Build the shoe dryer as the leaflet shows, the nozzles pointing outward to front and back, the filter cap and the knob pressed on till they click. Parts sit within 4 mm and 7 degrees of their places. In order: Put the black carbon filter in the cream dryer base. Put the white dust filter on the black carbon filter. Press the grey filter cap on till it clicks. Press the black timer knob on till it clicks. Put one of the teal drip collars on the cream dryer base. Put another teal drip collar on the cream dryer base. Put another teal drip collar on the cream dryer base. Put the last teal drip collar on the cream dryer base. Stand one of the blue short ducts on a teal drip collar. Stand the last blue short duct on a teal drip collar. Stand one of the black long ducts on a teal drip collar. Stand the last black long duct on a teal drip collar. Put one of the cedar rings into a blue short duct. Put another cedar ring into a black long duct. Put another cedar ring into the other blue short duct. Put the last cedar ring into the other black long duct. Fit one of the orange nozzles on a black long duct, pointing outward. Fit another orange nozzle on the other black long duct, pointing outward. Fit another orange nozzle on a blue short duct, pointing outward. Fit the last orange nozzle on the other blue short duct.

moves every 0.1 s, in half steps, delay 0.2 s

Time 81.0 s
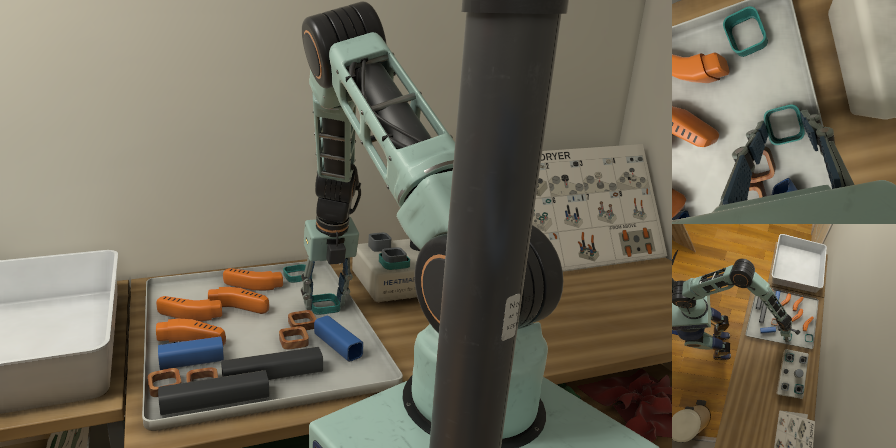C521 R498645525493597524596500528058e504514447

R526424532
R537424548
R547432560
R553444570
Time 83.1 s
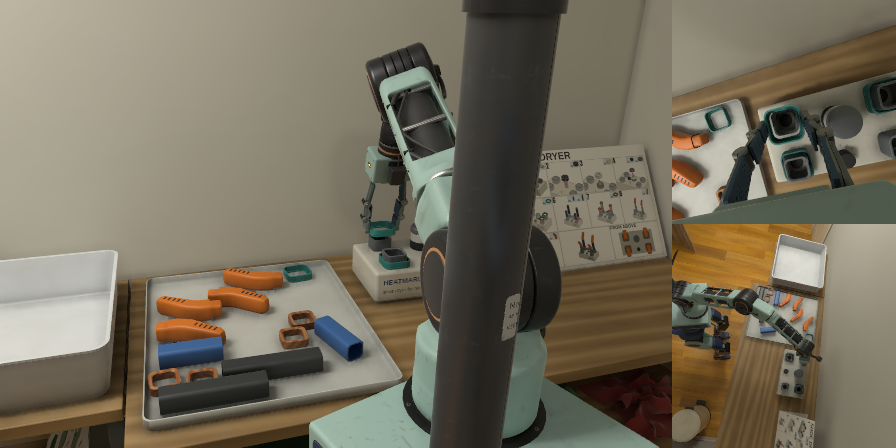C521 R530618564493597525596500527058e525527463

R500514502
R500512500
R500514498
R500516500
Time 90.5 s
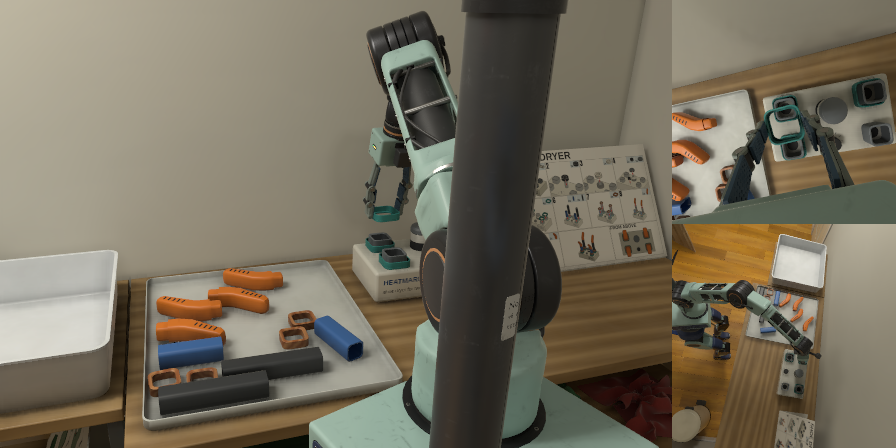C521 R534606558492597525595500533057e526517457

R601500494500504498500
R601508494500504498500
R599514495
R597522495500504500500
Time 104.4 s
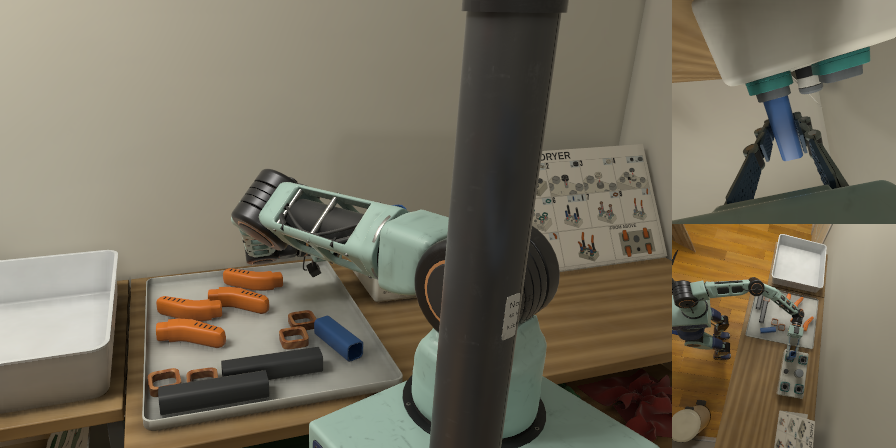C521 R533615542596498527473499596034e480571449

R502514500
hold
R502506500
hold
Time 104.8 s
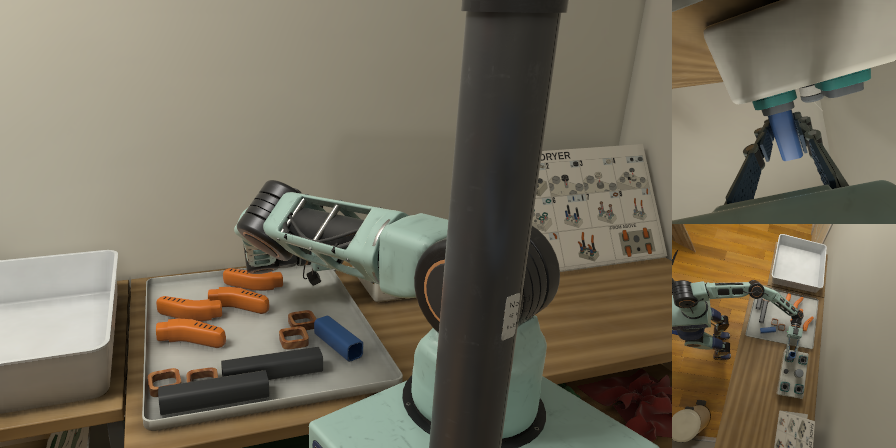C521 R533619542596498527473499596034e481575450

R502506500500500500519
hold
hold
hold
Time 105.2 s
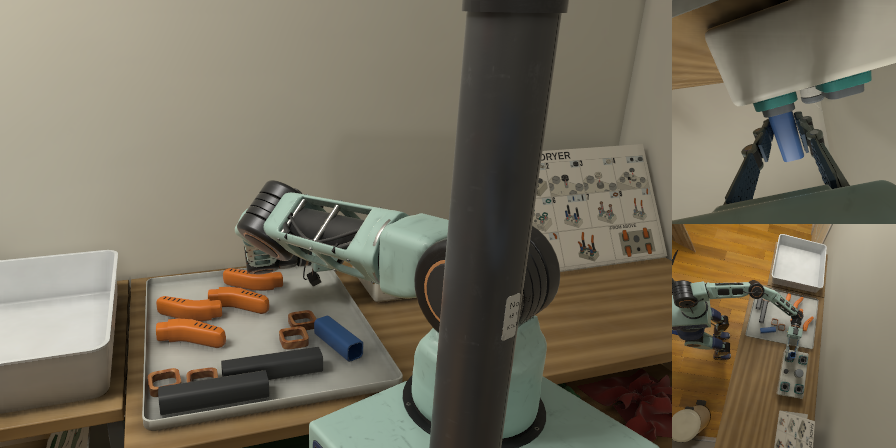C521 R533620542596498527473499596043e481575450

hold
hold
R477500493
R454500483501502504500
R439502468504510511500
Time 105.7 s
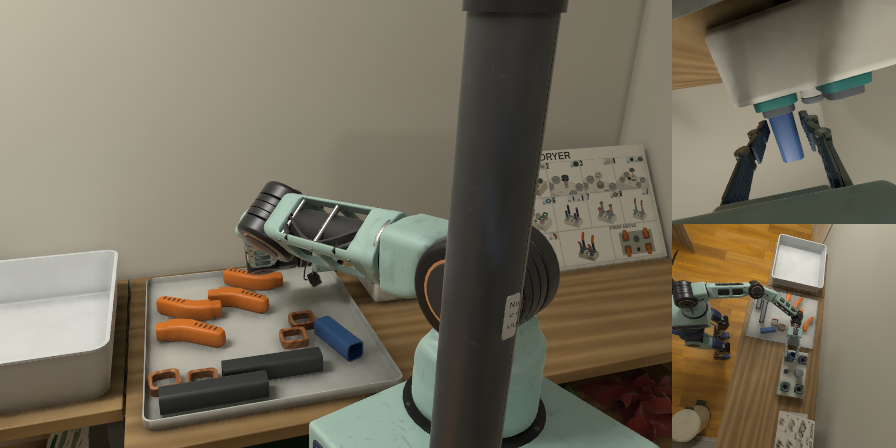C521 R533620542596498527473499596054e481576450

R438502455504518519500
R449504451506524524500
R460502453507526526500
R471502453507528526500
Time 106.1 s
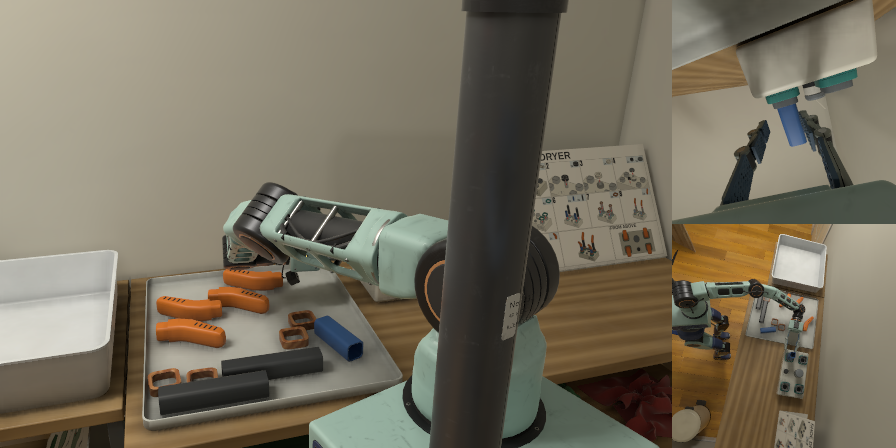C521 R521621536598505521479495598054e480575448

R474500454507528526500
R480502457507530526500
R482502458507530526500
R486502458507530524500
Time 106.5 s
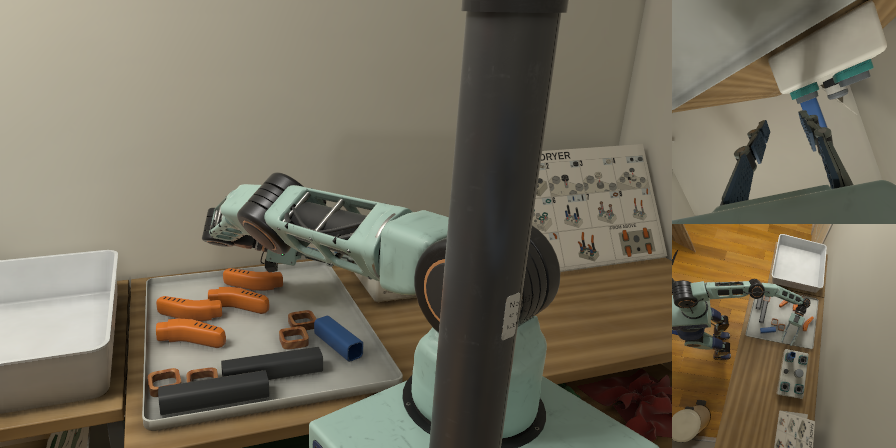C521 R514621526597523503500487599054e481572450

R488502459508530522500
R488502459506532522500
R488502459504532521500
R488502459504532521500
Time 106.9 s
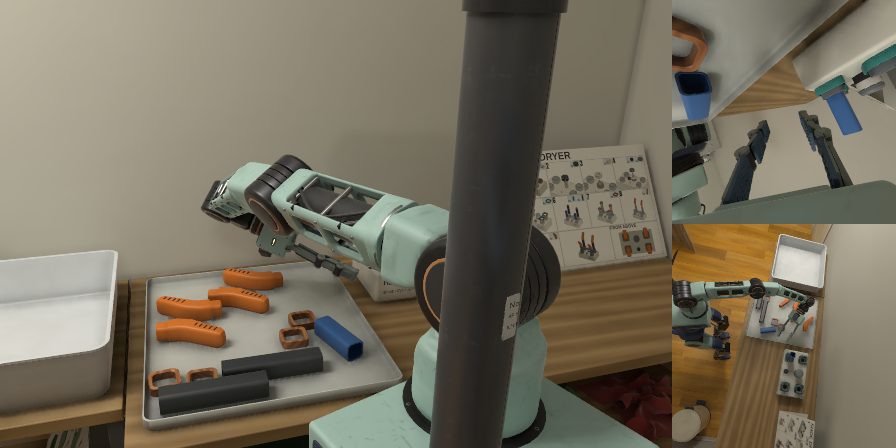C521 R510622517590541485524483596054e484566453

R487502461504532521500
R487502461504532519500
R487506461504534519500e510460502
R485506460502534519500e514462503
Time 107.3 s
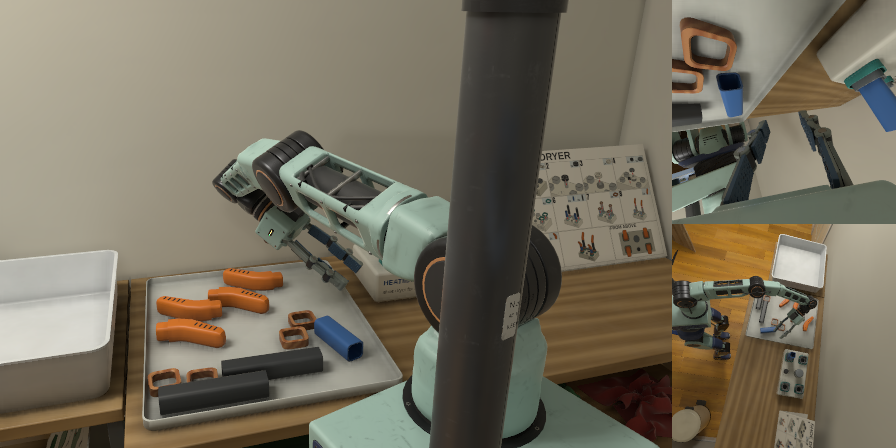C521 R507622508576555467548486586054e487557455

R485508460500534518500
R489512463501532516500
R489516465501532516500
R489524471500526512500
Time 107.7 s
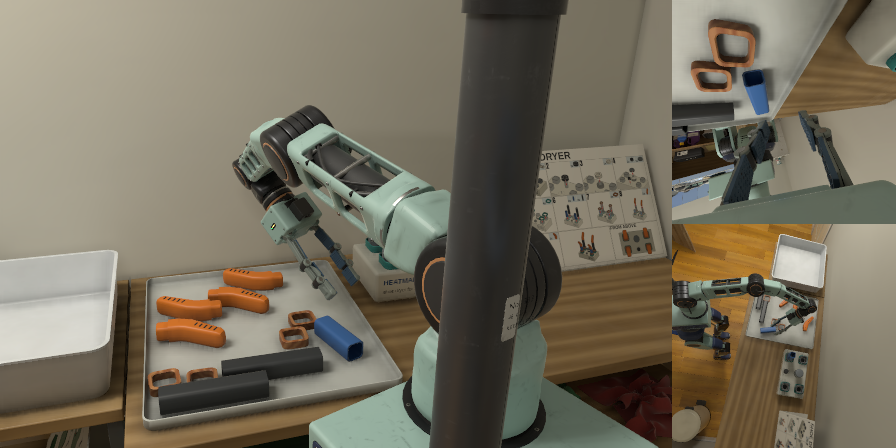C521 R504624499558565451570492571054e490548455

R494532480500518508500
R496532489501510504500
R496524497
R500514500500500502500
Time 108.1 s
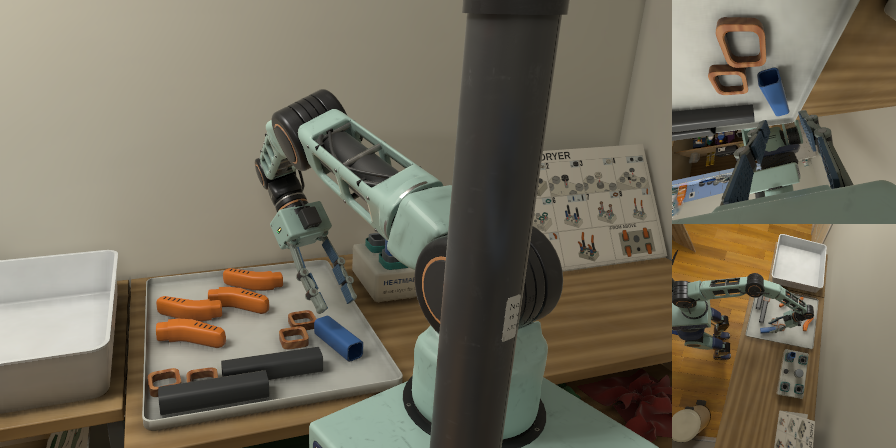C521 R502629493541570442582498557054e493543456

hold
R500502500500500500500
hold
R500500500
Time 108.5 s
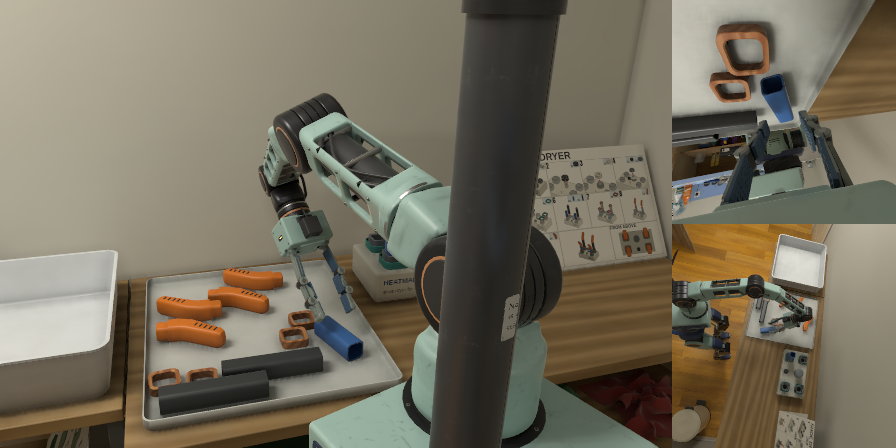C521 R502633493540571442583499555054e494545457

hold
hold
hold
R502518502498498500500
R502534502496498499500
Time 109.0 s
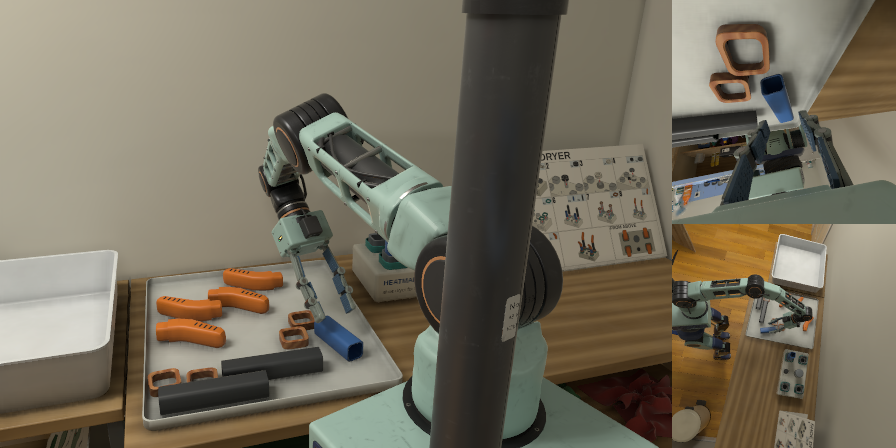C521 R502633493540571442583499555054e494545457

R500544500
R500544500
R500536500
R500526500
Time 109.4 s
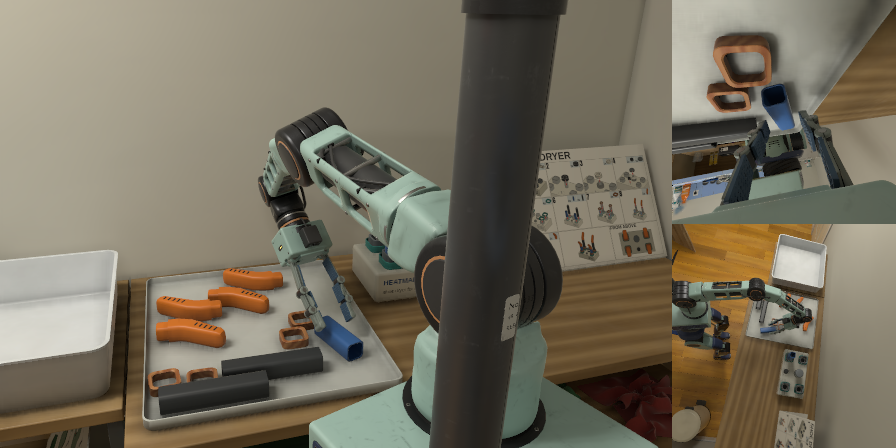C521 R502639493541569441583500556054e494551458

R500512500
R500504500
hold
R500500500500500502460
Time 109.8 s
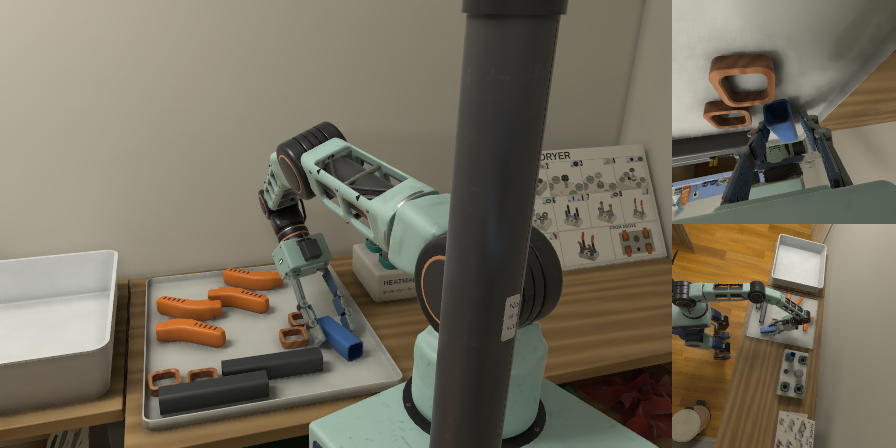C521 R502645493541570441583500556054e494555459

R500500500500500500460
R500500500500500500460
R500500500500500500460
R500500500500500500464
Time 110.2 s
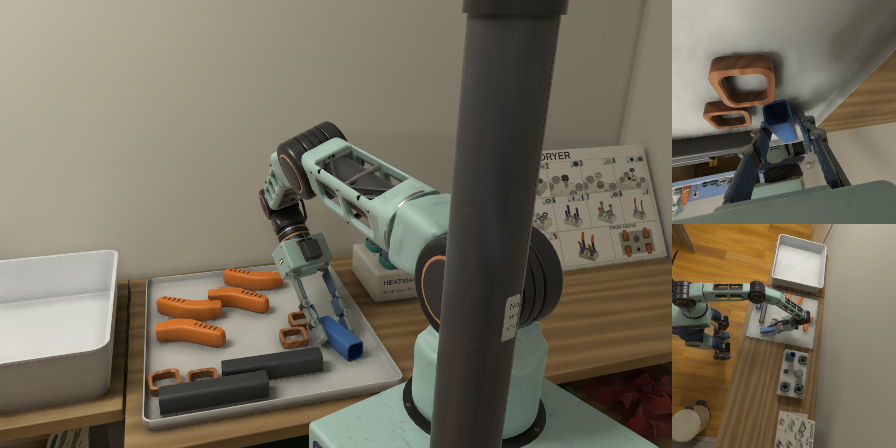C521 R502645493540570441583500556039e494555459

hold
hold
hold
hold
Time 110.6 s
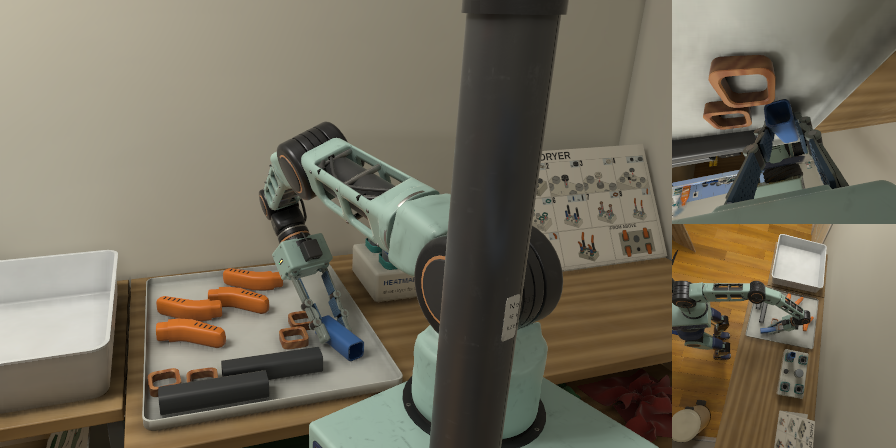C521 R502645493540570441583500556035e494555459

hold
R504478503502500500500
R511456508506500501500
R528444522515500505500
R546444538525502507500
R558448546533504511500
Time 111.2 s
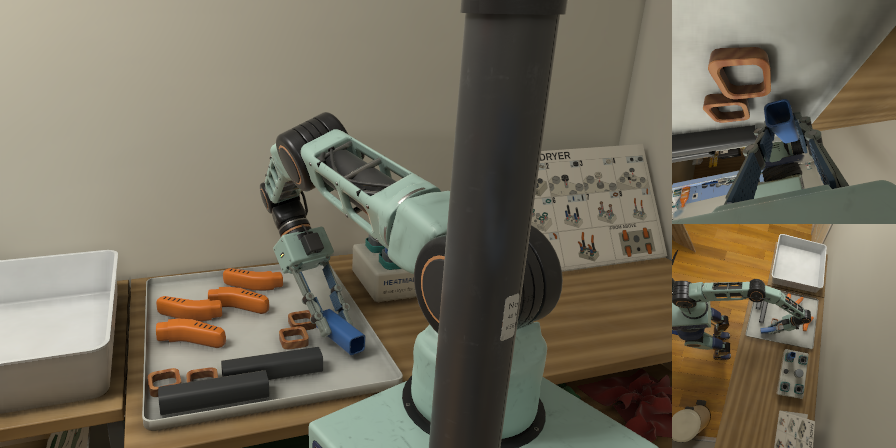C521 R503640494540571442583499556035e494550458

R562454549535502511500e522406474
R566460550535502511500
R562464549535504511500
R563466551535504511500
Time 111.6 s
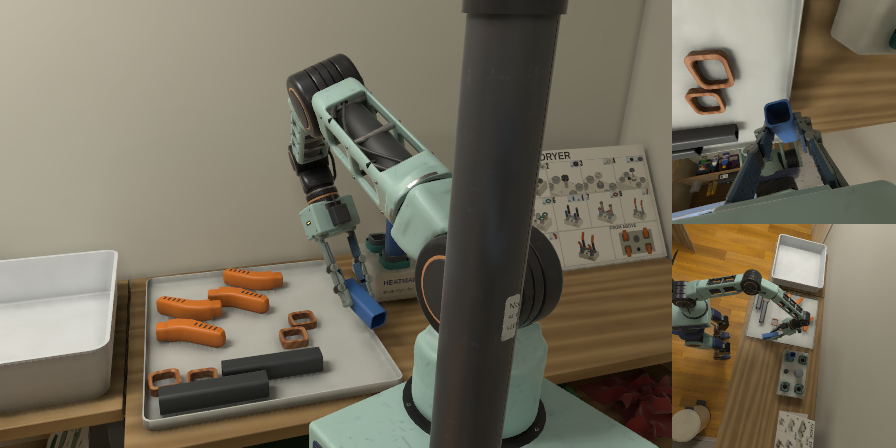C521 R515629503533585459584493554035e499529454

R563466551536504511500
R562468549534504513500
R562468549534504513500
R563468551534504515500
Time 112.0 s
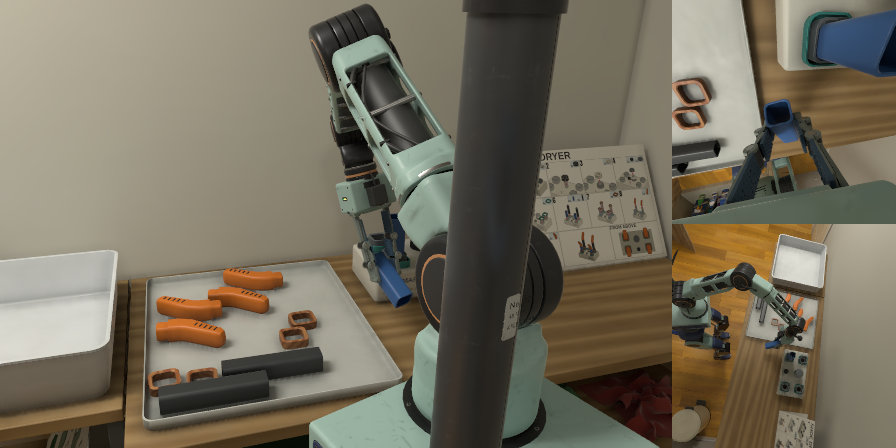C521 R529622514524595482587487548035e507514449

R564466549534504515500
R562466549533504517500
R562466549533504517500
R564466549531506516500
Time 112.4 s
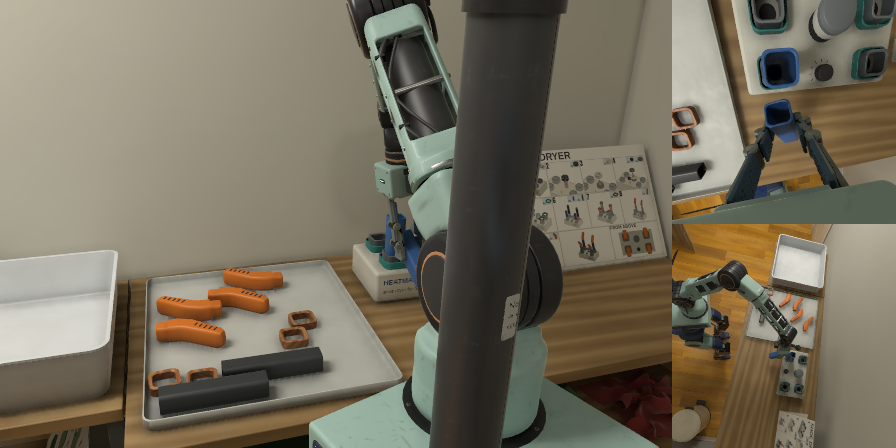C521 R543615524513599506589485542035e519503444

R563464551533506519500
R563466551533504519500
R564468549531504518500
R563468551533504521500e581496492
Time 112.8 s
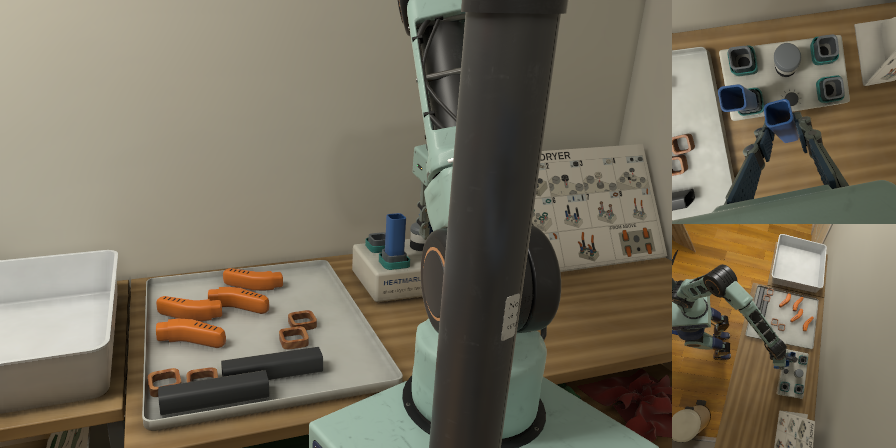C521 R555608534503596527592487536034e533497441

R562470549533502521500
R560476547531502520500
R560484547531502520500
R548502538523502517500
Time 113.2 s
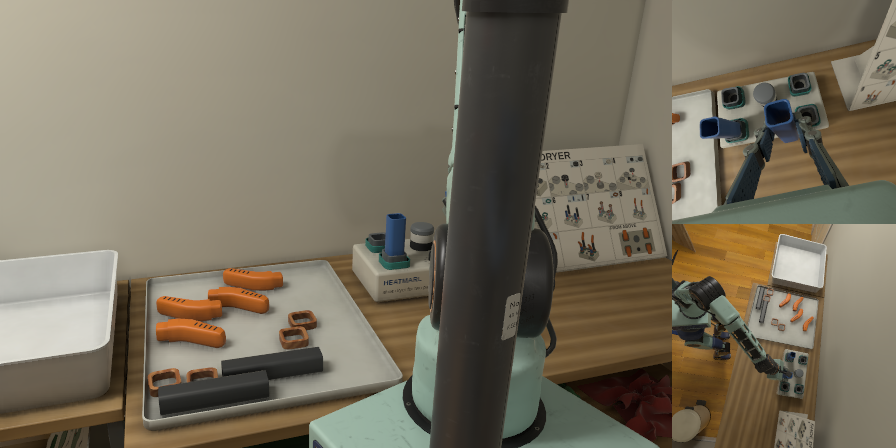C521 R570601546490585551595493531034e550496439

R530520524516500511500
R511524514509500506500
R503522505
R498514500
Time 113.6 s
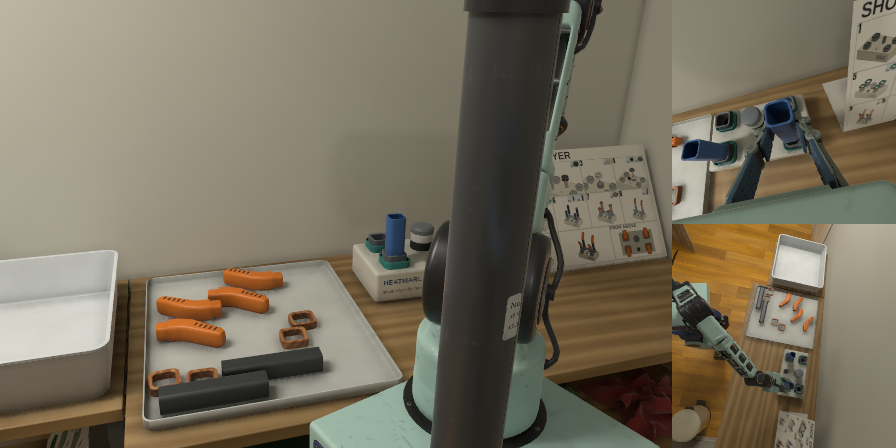C521 R581601554481574565596499529034e567501440

hold
R498502500
hold
hold
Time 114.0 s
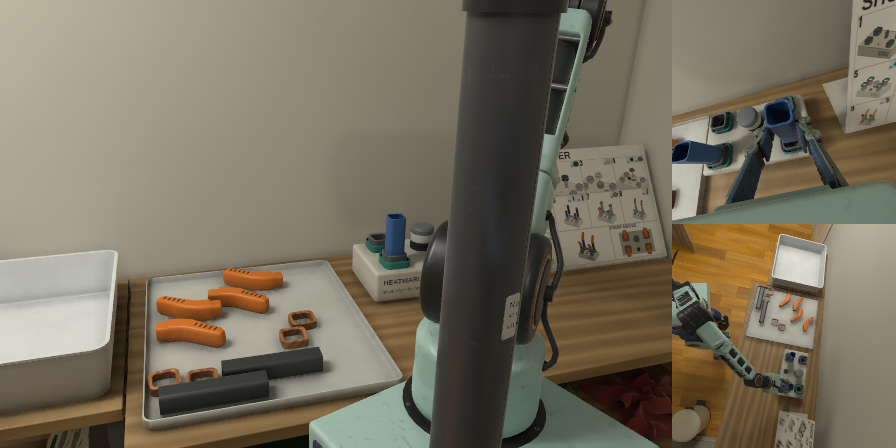C521 R582604554481572566596499528034e570503440

hold
R503504496500502502500
R504508493
R503512495500502502500
R503514496
